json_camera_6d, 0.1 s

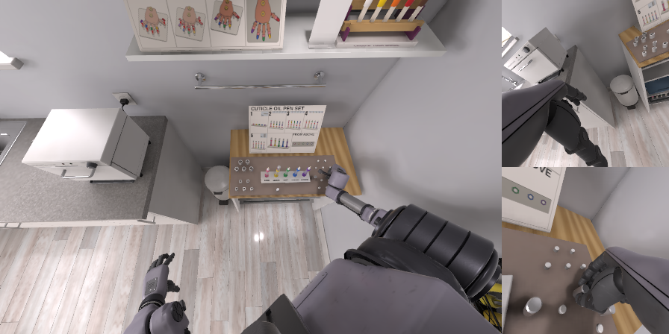R 456 49 983, 0 40 92, 61 -73 32, 12, tips 15 32 125, 21 59 126, 5 58 125, -11 40 66, -27 38 59. L -290 395 625, 0 40 92, 41 84 -36, 96, tips 15 12 123, 26 -105 124, 5 -106 125, -16 -106 122, -40 -102 103. Base. Camera 960, 0 -40 -92
{"right": {"position": [0.456, 0.049, 0.983], "rotation": [-0.792, -0.559, 0.246, 0.610, -0.727, 0.315], "gripper": 0.012, "thumb": [0.015, 0.032, 0.125], "index": [0.021, 0.059, 0.126], "middle": [0.005, 0.058, 0.125], "ring": [-0.011, 0.040, 0.066], "little": [-0.027, 0.038, 0.059]}, "left": {"position": [-0.290, 0.395, 0.625], "rotation": [0.913, -0.374, 0.161, 0.407, 0.838, -0.364], "gripper": 0.096, "thumb": [0.015, 0.012, 0.123], "index": [0.026, -0.105, 0.124], "middle": [0.005, -0.106, 0.125], "ring": [-0.016, -0.106, 0.122], "little": [-0.040, -0.102, 0.103]}, "base": [0.000, 0.000, 0.000]}

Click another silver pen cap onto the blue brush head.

{"right": {"position": [0.456, 0.048, 0.982], "rotation": [-0.792, -0.559, 0.245, 0.611, -0.726, 0.315], "gripper": 0.000, "thumb": [0.016, 0.041, 0.122], "index": [0.021, 0.054, 0.124], "middle": [0.005, 0.056, 0.123], "ring": [-0.011, 0.040, 0.063], "little": [-0.027, 0.038, 0.056]}, "left": {"position": [-0.290, 0.395, 0.625], "rotation": [0.913, -0.374, 0.161, 0.407, 0.838, -0.364], "gripper": 0.096, "thumb": [0.015, 0.012, 0.123], "index": [0.026, -0.105, 0.124], "middle": [0.005, -0.106, 0.125], "ring": [-0.016, -0.106, 0.122], "little": [-0.040, -0.102, 0.103]}, "base": [0.000, 0.000, 0.000]}
